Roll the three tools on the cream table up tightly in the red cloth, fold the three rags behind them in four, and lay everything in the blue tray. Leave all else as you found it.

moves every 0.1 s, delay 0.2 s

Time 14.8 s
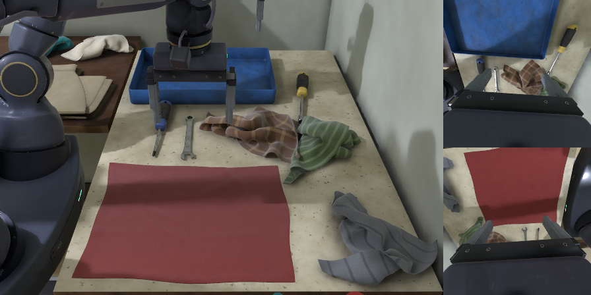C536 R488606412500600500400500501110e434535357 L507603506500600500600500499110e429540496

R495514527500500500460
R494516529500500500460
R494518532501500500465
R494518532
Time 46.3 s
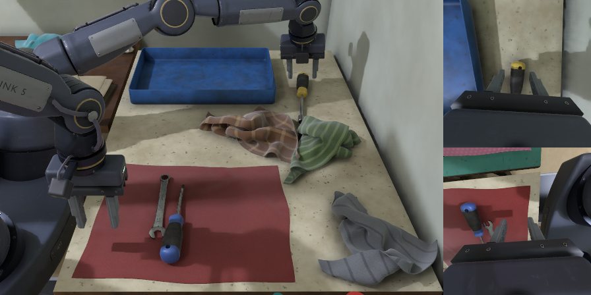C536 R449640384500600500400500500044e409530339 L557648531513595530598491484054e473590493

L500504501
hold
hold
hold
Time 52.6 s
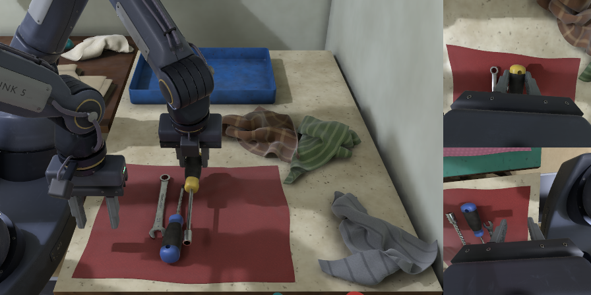C536 R449640383500600500400500500044e409531339 L487643427500595532600500499033e446542458

hold
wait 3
L499499501
hold
hold
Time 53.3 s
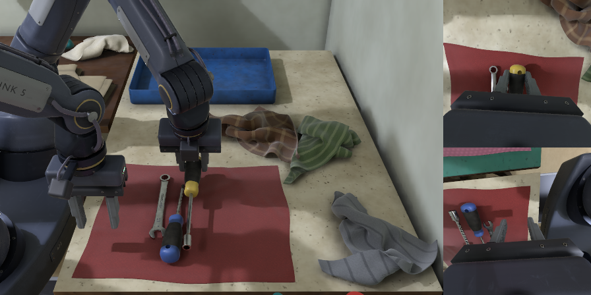C536 R449640383500600500400500500044e409531339 L487644427500595531600500499033e446542458

hold
L499501501
L499503501
L499504501
L500504500
L500504500
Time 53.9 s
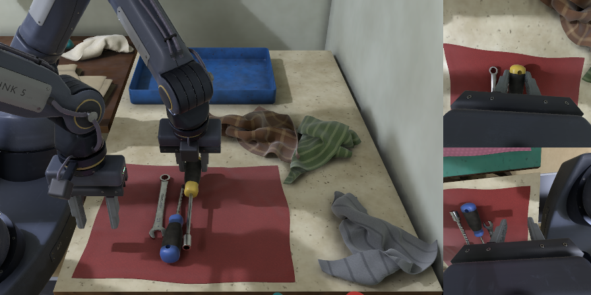C536 R449640383500600500400500500044e409531339 L487645427500595531600500499033e446543458

L499504500
L499505500
L499505501499499500500
L499504501
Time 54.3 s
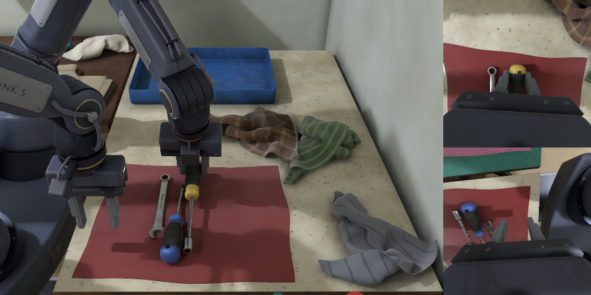C536 R449640383500600500400500500044e409531339 L487647427500595531600500499033e447543457

L499504501
L499504500
L499505500
L499503500
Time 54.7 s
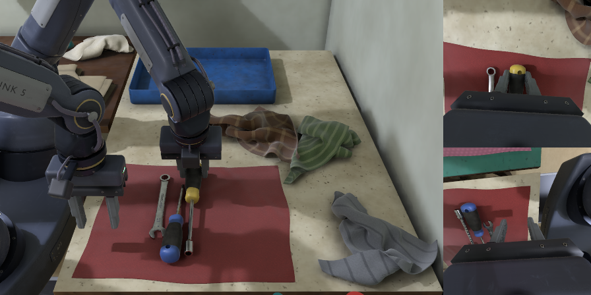C536 R449640383500600500400500500044e409531339 L487649428500595531600500500033e448544457

hold
hold
L499500500500500500514
L499500500500500500508
hold
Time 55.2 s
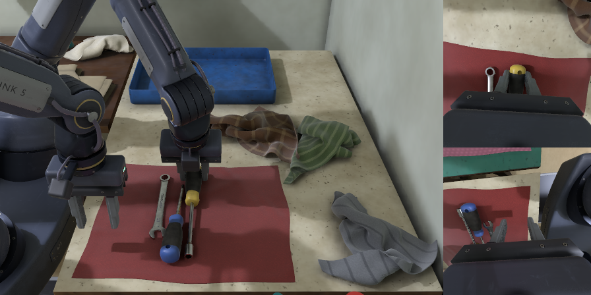C536 R449640383500600500400500500044e409531339 L487651428500595531600500500033e449545456

hold
hold
hold
hold
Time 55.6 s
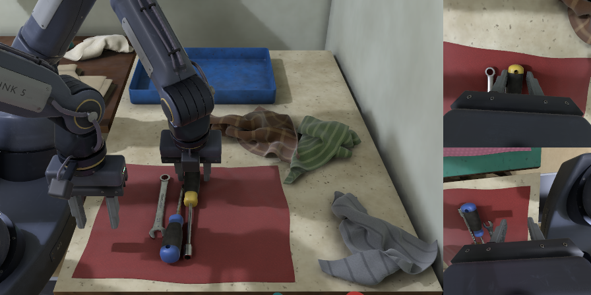C536 R449640383500600500400500500044e409531339 L487651428500595531600500500041e449545456

hold
L500496501
L500491501
L499484500
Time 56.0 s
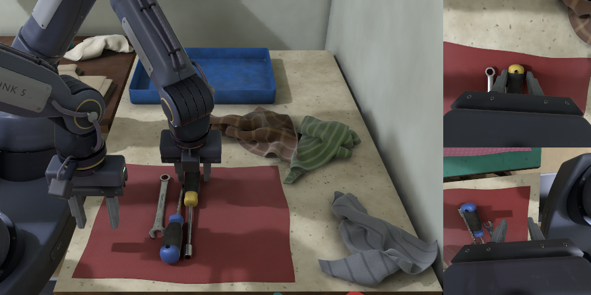C536 R449640383500600500400500500044e409531339 L487651428500595531600500500041e449544456

L498479500
L495475500
L491476499498501500500
L484482498496501499500
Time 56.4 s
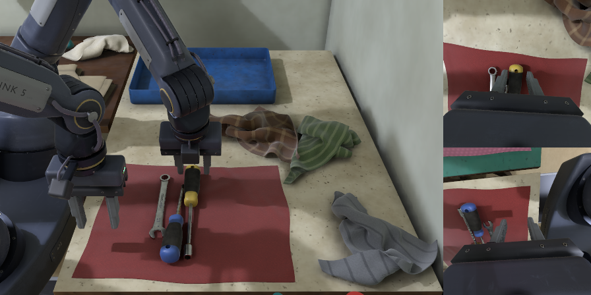C536 R449640383500600500400500500044e409531339 L486644428500595531600500500041e445542459

L476490498494500500500
L469497497493500500500
L465500497492500500500
L464502497491500500500
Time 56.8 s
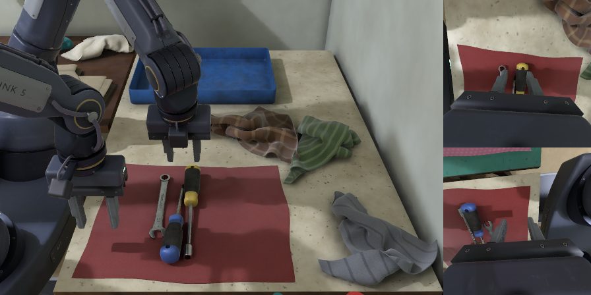C536 R449640383500600500400500500044e409531339 L479638427500597525600500499041e438537465

L464502496491500500500
L463502496491499500500
L464502496491500501500
L466502497492500501500
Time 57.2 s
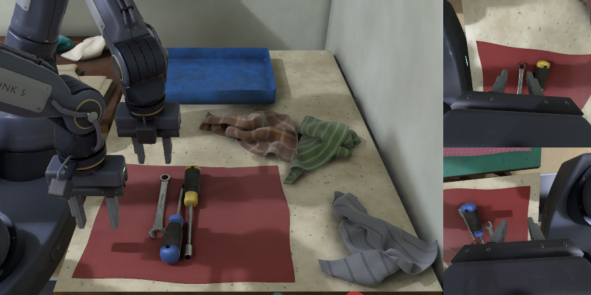C536 R449640383500600500400500500044e409531339 L464639425501599513600499499041e429533471

L472502498493500500500
L480501498495500500500
L487500498
L494499499499500500500
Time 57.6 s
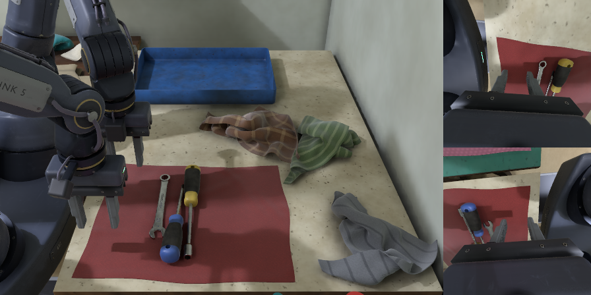C536 R449640383500600500400500500044e409531339 L452640424501600502600499499041e422531476

L497500500499500500500
hold
hold
R499501500500500500492 L499501500500500500495
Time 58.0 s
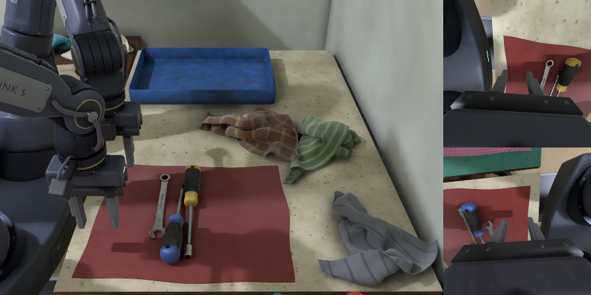C536 R449640383500600500400500500044e409531339 L450640424501600500600499499041e421531477

R499504500 L499504500
R499509500 L499508500
R499512500 L499512500500500501505
R498516499 L498516500
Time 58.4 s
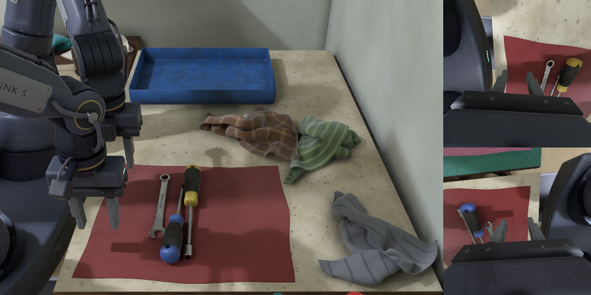C536 R449641383500600500400500500044e411531340 L449641424500600500600500499036e422531476

R498517499500501500500 L498517500
R499517499 L498516500
R499514500 L498514500
R499509500499500499500 L499510500
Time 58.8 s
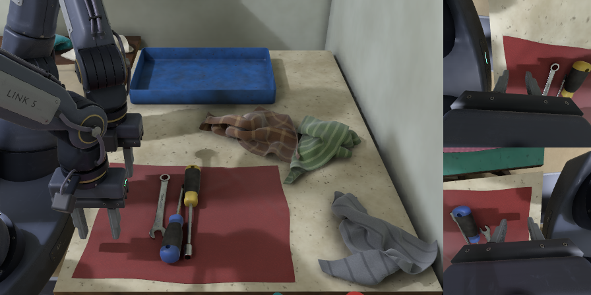C536 R449648383500600500400500501043e417531342 L449648424499600500600501499036e427533472

R499506500 L499506500
L499502500
hold
R499499500
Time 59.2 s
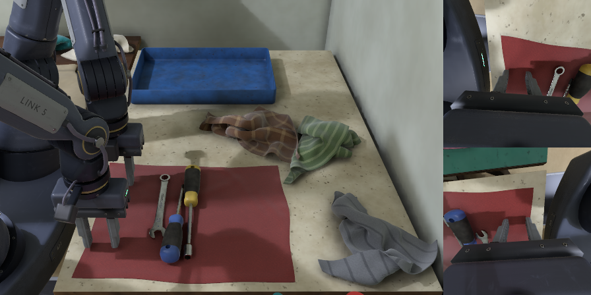C536 R449652383500600499400500501036e420532344 L449652424499600500600501499036e429533471

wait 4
R500500501
hold
hold
hold
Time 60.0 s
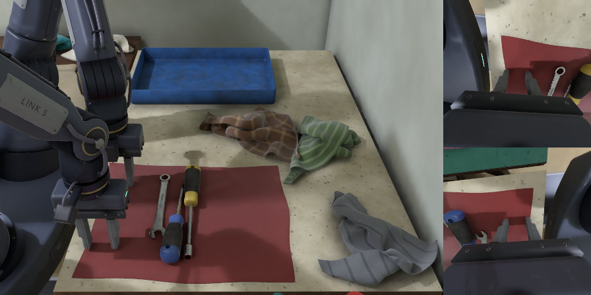C536 R449652383500600499400500501036e420532344 L449652424499600500600501499036e429533470

hold
R499500500 L499501500
R499501500 L499502500
R499502500 L499502500
R499502500 L500502500
R499502500 L499502500
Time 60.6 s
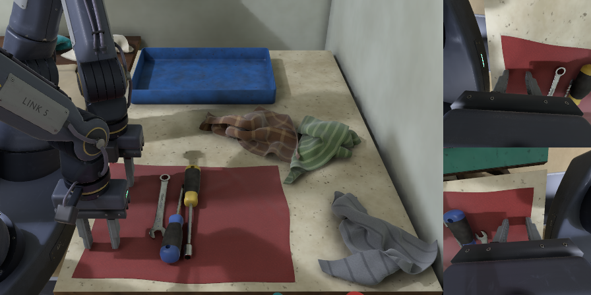C536 R449652383500600499400500501036e420532345 L449652424499600500600501499036e430534470

R499502500 L499502500
R499502501 L499502501
R499502500 L499502501
R499503500
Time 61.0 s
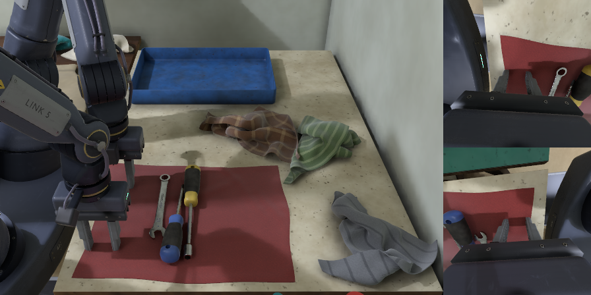C536 R449653383500600499400500501036e421532345 L449653424500600500600500499036e431534469

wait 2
R499502500500500500493 L499502501500500500493
R499501500
hold
R499501500500500499504 L499501501501500500504
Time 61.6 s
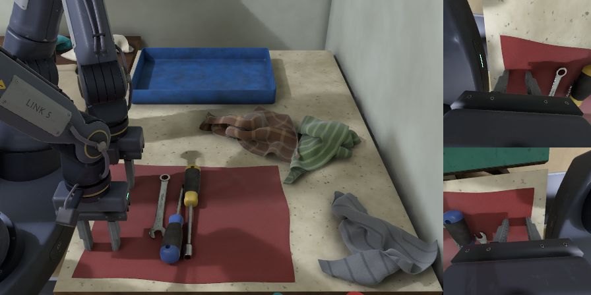C536 R449653383500600500400500501036e422532345 L449653424500600500600500499036e431534470

R499501500500500499493 L499501500500500500493
L499502500500500500500
R499502500500500500500
R499502500500500500504
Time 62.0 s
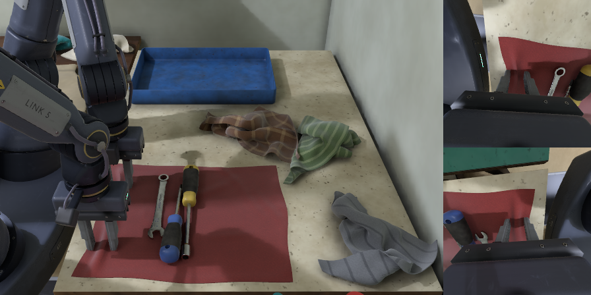C536 R449653383500600500400500501029e421532345 L449653424500600500600500499030e431534469

L499501501500500500493
R499501500500500500504
R499501500500500500504 L499502501500500500494
hold
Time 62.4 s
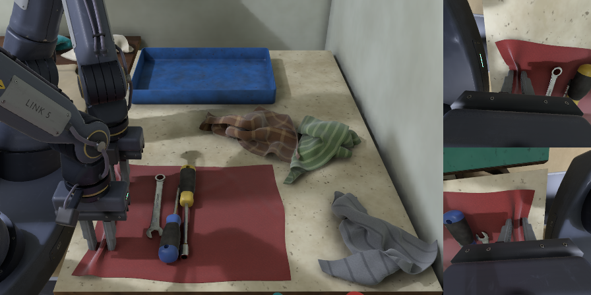C536 R449653383500600500400500501023e421532345 L449653424500600500600500499015e431534470

L499502500500500500497
R500502500500500500493 L499501500
L499501500500500500497
R499501500500500499496
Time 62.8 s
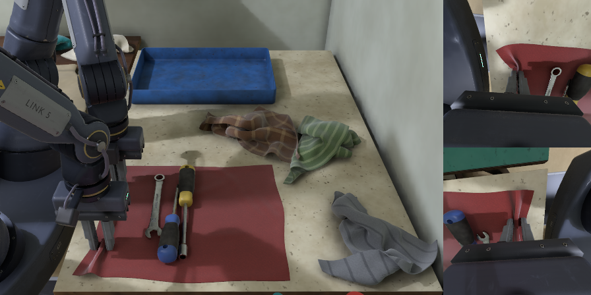C536 R449653383500600500400500501011e421532345 L449653424499600500600501499003e431534470

L499502501
R499502499500500500497 L499502501500500500504
R500502499 L500502501
R501501499 L501502500
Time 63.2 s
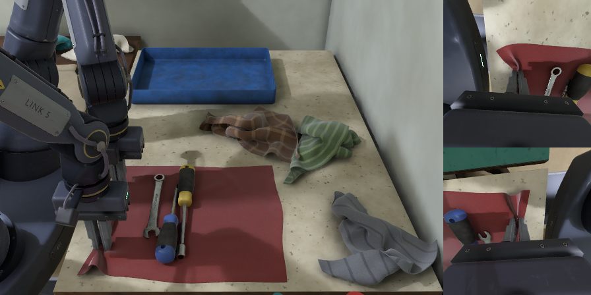C536 R449653383500600500400500501005e421532345 L449653424500600500600500499002e431534470

R502501500 L502502500
R503502500 L502501501
R503502500500500500504 L503502501
R503502499 L503502501
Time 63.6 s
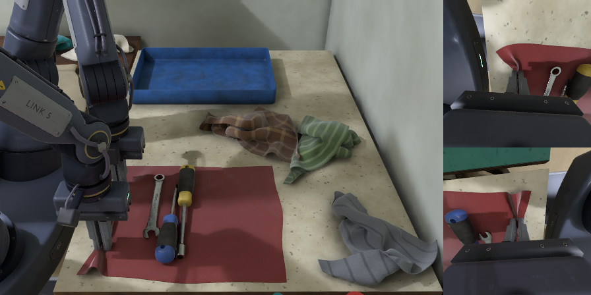C536 R449653383500600500400500501005e422532345 L450653423499600500600501499002e431534470

R503501499 L503502500
R503501500 L503502501
R503502500 L502502501
R502502500 L502502501
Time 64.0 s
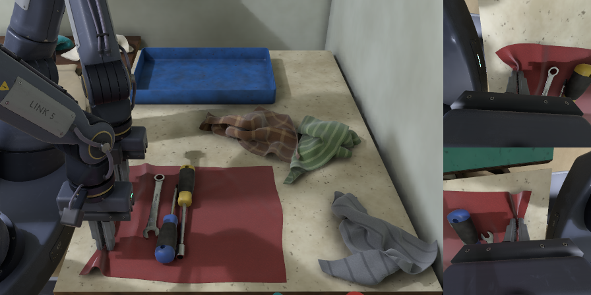C536 R451653383500600500400500501006e422532345 L451653423499600500600501499002e432534470

R502501500
hold
R500502499
hold
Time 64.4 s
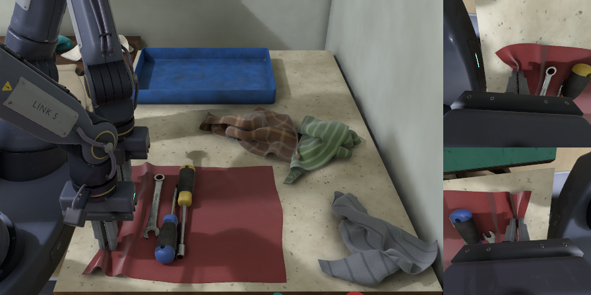C536 R452653383500600500400500501006e423533345 L452653424499600500600501499002e432534470

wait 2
L500501501
R500500500 L500500501
R500499500 L501499500
R501496500 L501495500
R501492500 L501492500
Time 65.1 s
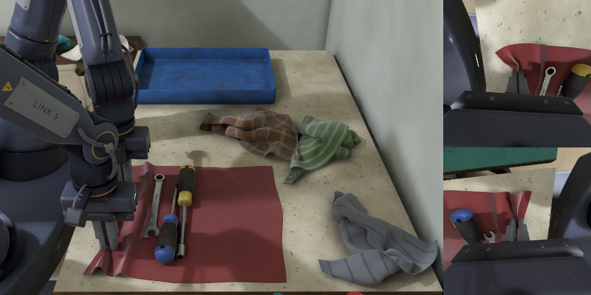C536 R452653383500600500400500501006e423533345 L452653424499600500600501499002e432534470

R502488500500500499500 L502489500500500499500
R503487500 L504488501
R504487500 L505487500
R505487500 L506487501
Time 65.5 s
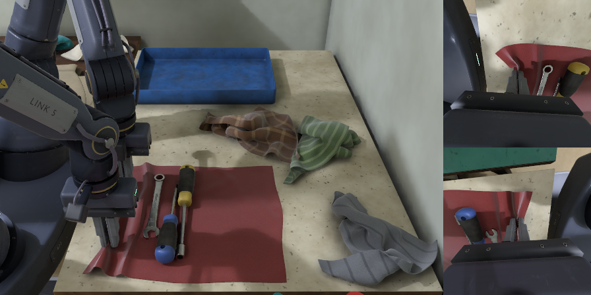C536 R453650383500600500400500501006e419532343 L453650424500600500600500499002e429533472

R506486500 L507486500501499500500
R508486500499501500500 L507486500
R509487500 L508487500
R509488500 L509488501
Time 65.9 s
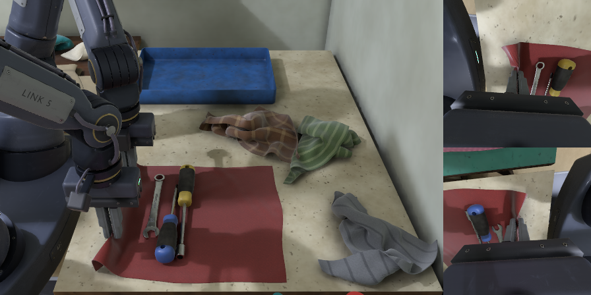C536 R455644383500600500400500501006e416531342 L456644424500600501600500500002e427533474

R511488500500500501500 L511488500500500501500
R512489500 L512489500
R514490500500500502500 L514490500500500502500
R515491500500500502500 L515491500500500502500
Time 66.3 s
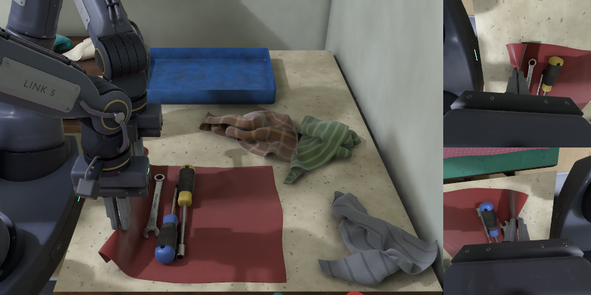C536 R460639383500600499400500502006e416531341 L460639424499600501600501500002e427533475

R515492500500500503500 L515492500500500503500
R515492500500500503500 L516493501500500503500
R515494500500500504500 L516495501500500504500
R516496500500500505500 L515496500500500505500
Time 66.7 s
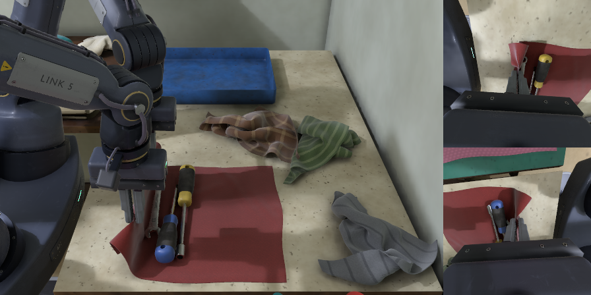C536 R466636383496600500400496502006e420532342 L467636424495600501600505500002e430534475

R516499500500500506500 L515498500500500506500
R515500500500500507500 L515499500500500507500
R514500500500500507500 L515500500500500507500
R514501500500500507500 L514501500500500507500
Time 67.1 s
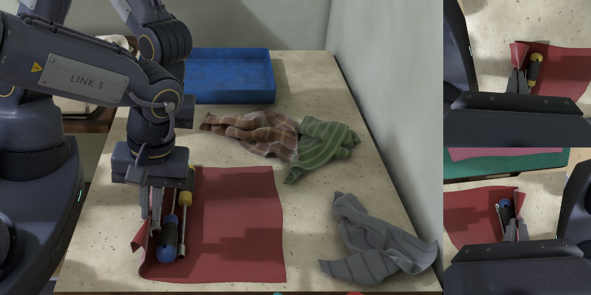C536 R473634383488599500401488501006e428535344 L473634424488599501599512499002e437537474

R514503500500500507500 L513503500500500508500
R513504500500500508500 L513505500500500508500
R512505500500500509500 L512506500500500509500
R511506500500500509500 L511506500500500509500
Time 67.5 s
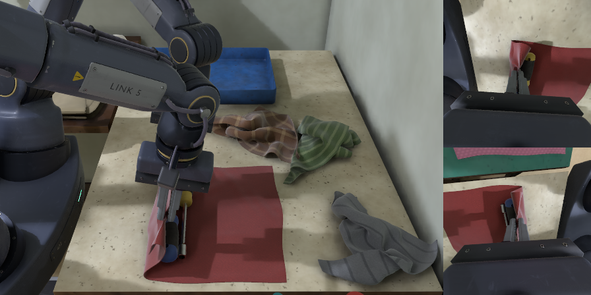C536 R479635383477597500403477501006e437539346 L479635423477597501597523499002e445542471

R510506500500500508500 L510506501500499508500
R509506500500500507500 L509505501500500507500
R506504500500500505500 L506504500500500505500
R503502500500500503500 L503502500500500503500
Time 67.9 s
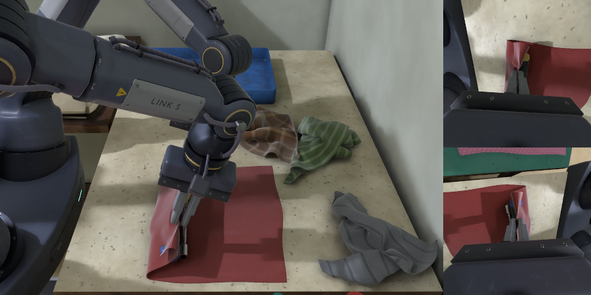C536 R484638383465594500406465501006e446544349 L484638424465594501594535500002e453548469

hold
hold
hold
R501500500500500501500 L500500500500500501500
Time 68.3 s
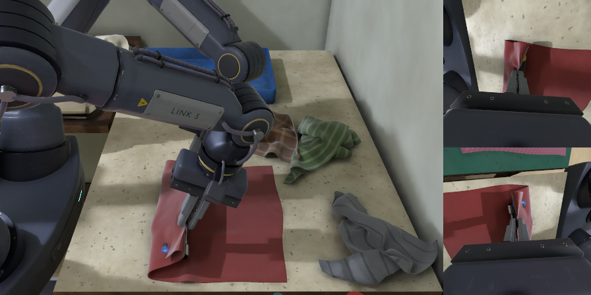C536 R485639383462592500408462501006e448546349 L486639424461592501592539500002e455550468

R502501500500500502500 L502501500500500502500
R504503500500500504500 L504504500500500504500
R505504500500500506500 L505505500500500506500
R507506500500500508500 L507506500500500508500
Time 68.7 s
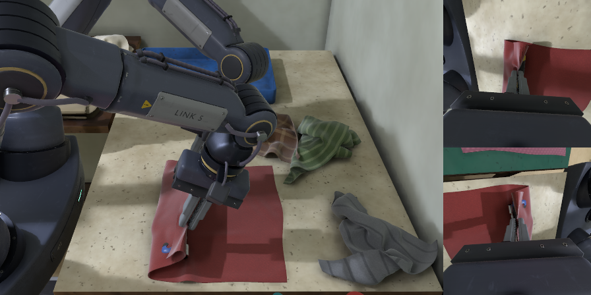C536 R486639383459591500409459501006e450548350 L487640424459591501591541500002e457551468

R508507500500500509500 L508506500500500509500
R509508501500500510500 L509507500500500510500
R509507501500500509500 L508508500499500509500
R508508500500499509500 L508509500499500509500
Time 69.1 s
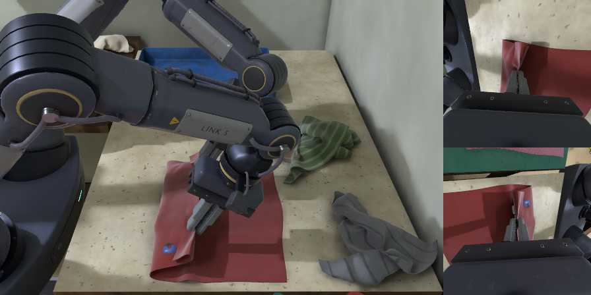C536 R490642383448585501415448501006e458555352 L490642423448585501585552500002e463559465

R508509500500500508500 L507509500500500508500
R507510500500500508500 L507510500500501508500
R507510500500500507500 L506510500500500507500
R505509500500500506500 L505509500500500506500
